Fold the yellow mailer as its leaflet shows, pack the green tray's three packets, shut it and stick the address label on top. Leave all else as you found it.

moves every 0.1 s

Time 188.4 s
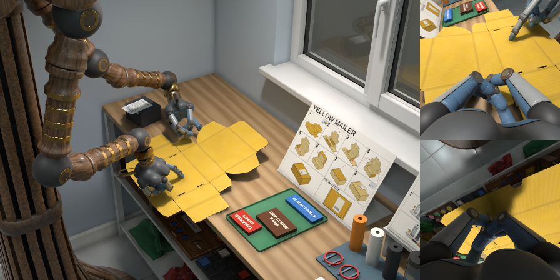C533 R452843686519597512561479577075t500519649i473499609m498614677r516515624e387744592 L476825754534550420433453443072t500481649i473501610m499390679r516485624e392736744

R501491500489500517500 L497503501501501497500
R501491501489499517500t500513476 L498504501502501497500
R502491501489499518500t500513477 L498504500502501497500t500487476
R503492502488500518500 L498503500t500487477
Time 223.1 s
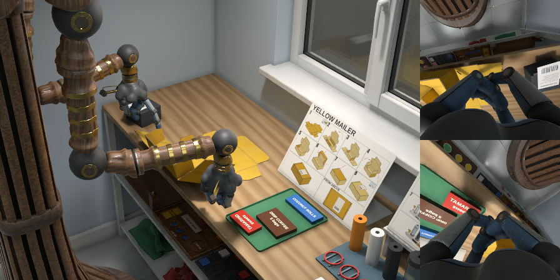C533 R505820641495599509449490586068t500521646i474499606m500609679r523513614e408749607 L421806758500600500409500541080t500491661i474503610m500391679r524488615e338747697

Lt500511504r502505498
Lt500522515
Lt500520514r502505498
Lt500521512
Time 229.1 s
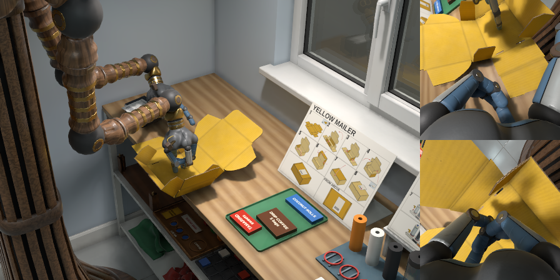C533 R476827697519593469453537580064t500522645i474498605m501605680r524512613e403746635 L458819769535564432427473437195t500650653i475503612m500391679r524489616e370744739

R499514496 L505500500499497501500
hold
hold
R499509495
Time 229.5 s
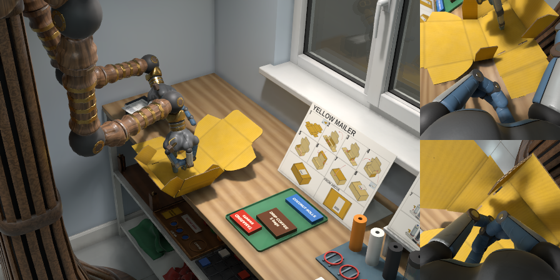C533 R476828697517595473452532581062t500522645i474498605m501603681r524512613e404746633 L459819769536564432428473436195t500650653i475503612m500391679r524489616e370744739

hold
hold
hold
L500499498
hold
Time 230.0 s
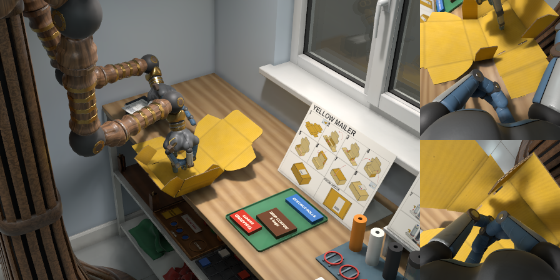C533 R476828697517595473451532581061t500522645i474498605m502603681r524512613e404746633 L459819769536564432428473436195t500650653i475503612m500391679r524489616e370744739

L501499499
hold
Ri501502508
hold
L503501495499498501500
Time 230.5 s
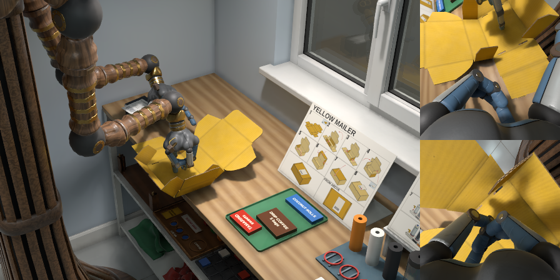C533 R476828697517595473451532581061t500522645i474498605m502603681r524512613e404746633 L459819769536564432428473436195t500650653i475503612m500391679r524489616e370744739

L510503487496496502500
L517503480493494504500
Ri501502508 L523500475491492505500
R498509494i500502507 L523497474490492505500
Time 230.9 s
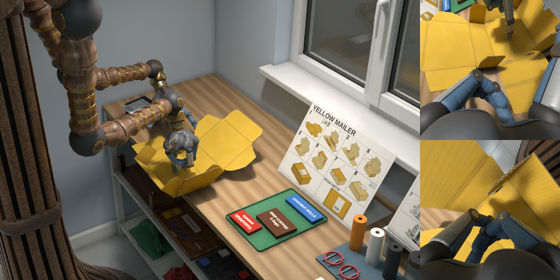C533 R476828697517595473451532581061t500522644i474498605m502603681r524512613e404746633 L466820761538560429435462433195t500650653i475503612m500391679r524489616e372744738

L519494478491494504500
L509491483494497502500
L496486489498500499500
L486482492501503496500
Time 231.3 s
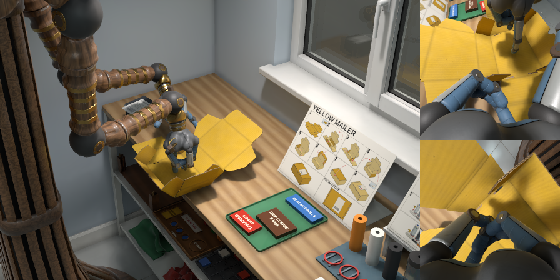C533 R476828697517595473451532581061t500522644i474498605m502603681r524512613e404746633 L470816754540555426440454434195t500650653i475503612m500391679r524489616e372745736

Rt500512478 L482480493502505495500
L479481492502506495500
L476485492503508494500
L477501496504510492500
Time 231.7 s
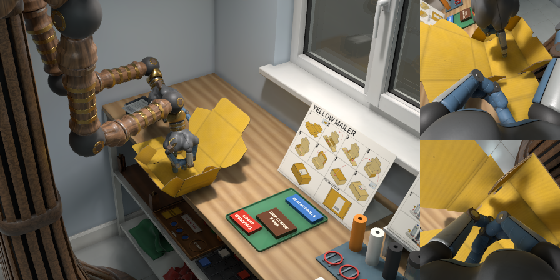C533 R476828697517595473451532581061t500522645i474498605m502603681r524512613e404746633 L461808750537555425431462438195t500650653i475503612m499390679r524489616e365747729

L482524504505512490500
L486541510506513490500
L489546513507513490500
L491541512507511492500
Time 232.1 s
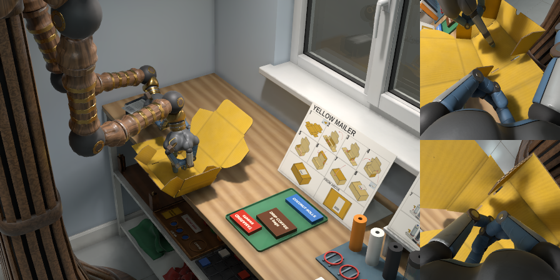C533 R476828697517595473451532581061t500522645i474498605m502603681r524512613e404746633 L454823754532556423416480450195t500650653i475503612m500390679r524489616e368746734

L493530509506509494500
L496518505505505497500
hold
hold
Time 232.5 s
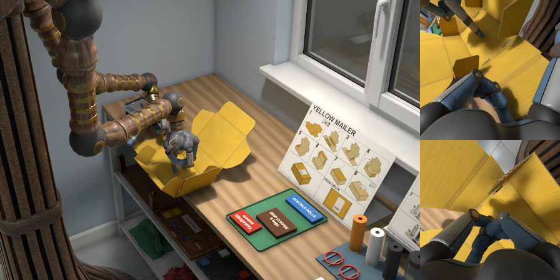C533 R476828697517595473451532581061t500522645i474498605m502603681r524512613e404746633 L452832757529558424411487456195t500650653i475503612m500390679r524489616e371744739

L500499499501500500500
hold
hold
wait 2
L501500499
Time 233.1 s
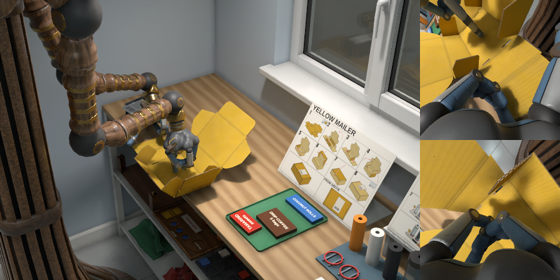C533 R476828697517595473451532581061t500522645i474498605m502603681r524512613e404746633 L452832757529559424411488456195t500650653i475503612m500390679r524489616e371744739

hold
hold
L500500500
hold
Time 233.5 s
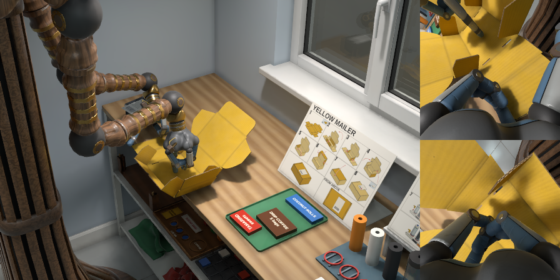C533 R476828697517595473451532581061t500522645i474498605m502603681r524512613e404746633 L452832757529559424411488456195t500650653i475503612m500390679r524489616e371744739

L500499498
L502498490
L505498481
L507498476
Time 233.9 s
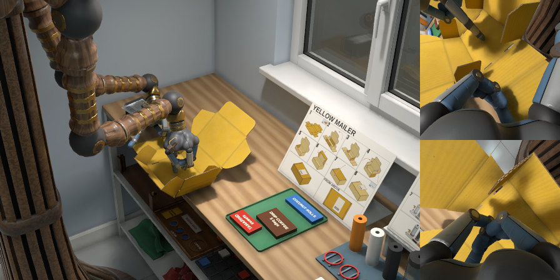C533 R476828697517595473451532581061t500522644i474498605m502603681r524512612e404746633 L454832752529559424411488456195t500650653i475503612m500390679r524489616e370745737

L508498475
L508498477
L504497478
L495494484499502496500
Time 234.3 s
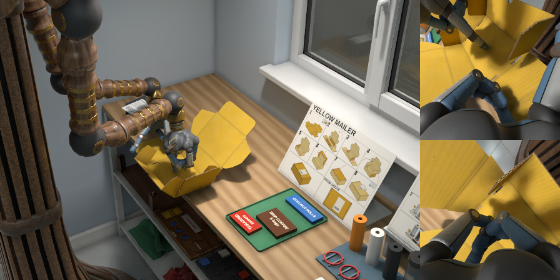C533 R476828697517595473451532581061t500522644i474498605m502603681r525512612e404746633 L456831742529559424411488456195t500650653i475503612m499389678r524489616e367746731

L486493490498503492500
L482499490498500487500
L484506486499496484500
L489507486500493487500
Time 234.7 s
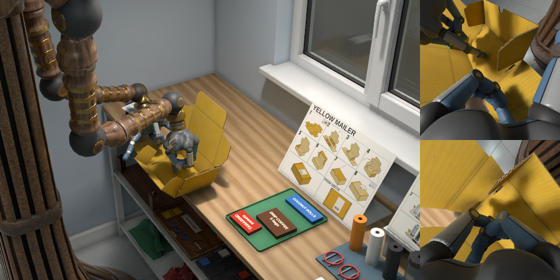C533 R476828697517595473451532581061t500522644i474498605m502603681r524512612e404746633 L450831737542551425411505454195t500650653i475503612m500388678r524489616e359748723

L495505487501492493500
L498503492501495497500
hold
hold
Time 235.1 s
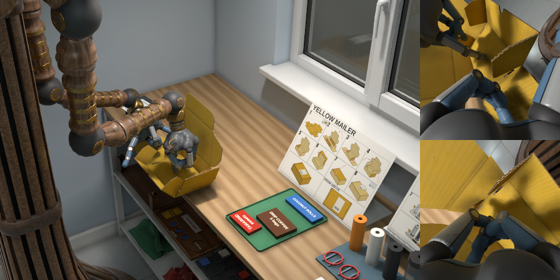C533 R476828697517595473451532581061t500522645i474498604m502603680r524512612e404746633 L449832735549549428415510449195t500650653i475503612m500388678r524489616e354749716

L501500499500500501500
L500500499
Rt500512478
Lt500489510
Lt500477517
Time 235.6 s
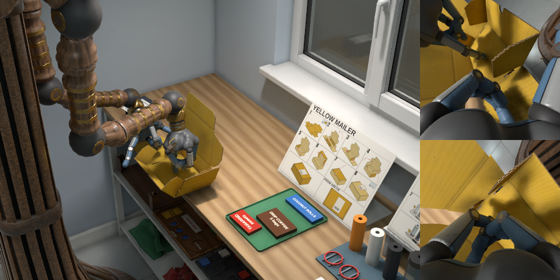C533 R476828697517595473451532581061t500522645i474498604m502603681r524512612e404746633 L449832735548550428415509449195t500648655i475503612m500388678r524489616e354749716

Lt500474518
Lt500475515
Lt500474512
Lt500478508
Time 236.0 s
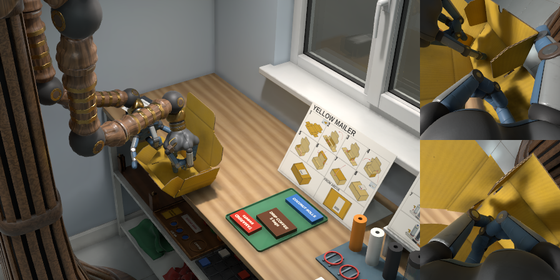C533 R476828697517595473451532581061t500522644i474498605m502603681r525512612e404746633 L449832735548550428415509449195t500620675i475503612m500388678r524489616e354749716

Lt500476507
Lt500476505
Lt500476503
Lt500482501
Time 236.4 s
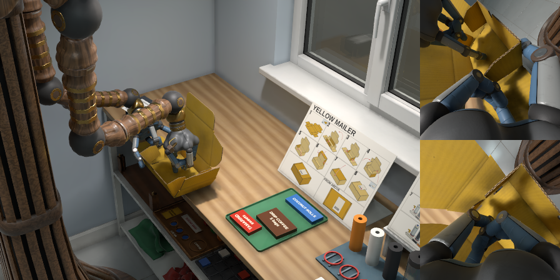C533 R476828697517595473451532581061t500522644i474498605m502603681r525512612e404746633 L449832735548550428415509449179t500587684i475503612m500388678r524489616e354749716

Lt500492498
Lt500501496
hold
hold
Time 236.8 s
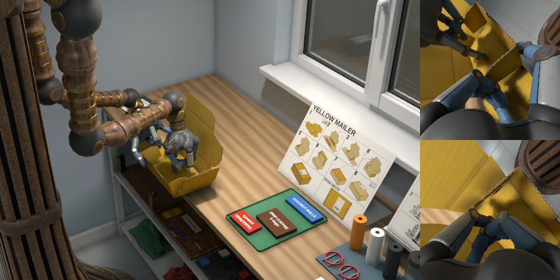C533 R476828697517595473451532581061t500522644i474498604m502603681r525512612e404746633 L449832735549550428415509449175t500582681i475503612m500388678r524489616e354749716

Lt500493499
Lt500490499
hold
Lt500494500m500504502
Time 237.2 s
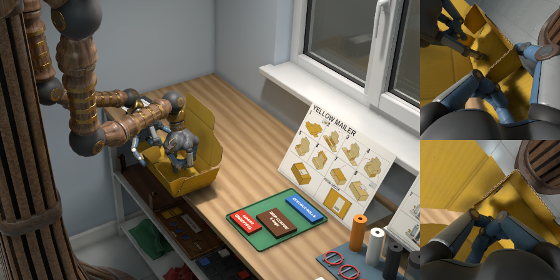C533 R476828697517595473451532581061t500522645i474498604m502603681r525512612e404746633 L449832735549550428415509449170t500577679i475503612m500388678r524489616e354749716

Lt500497500m500505502
hold
hold
hold
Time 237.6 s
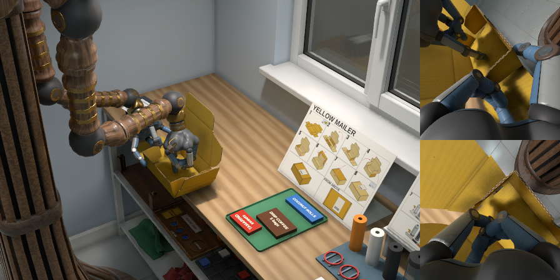C533 R476828697517595473451532581061t500522645i474498604m502603681r525512612e404746633 L449832735549550428415509449169t500577680i475503612m500389678r524489616e354749716

hold
R498496495
R499483493e499499504
R501465489
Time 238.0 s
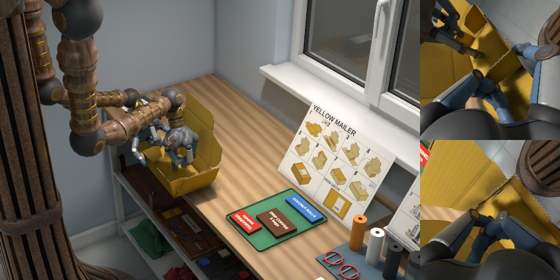C533 R477823696519593469452537580067t500522645i474498604m500609679r525512612e404746633 L450832735548550428415509449168t500577680i475503612m500389678r524489616e354749716

R505455483498500499500
R507463480501500501500e500501488
R508477477501500501500e484498500
R507484477501500502500e476496507
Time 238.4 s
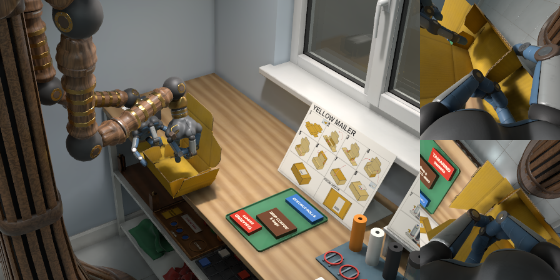C533 R480809688518594470452535580067t500522644i474498604m500609679r525512612e402747628 L449832735548550428415509449168t500577680i475503612m500389678r524489616e354749716

R508485478501500501500e480496508
R512481473502500501500e485497503
R518474462504500502500e489498499
R523473452506500503500e493499499
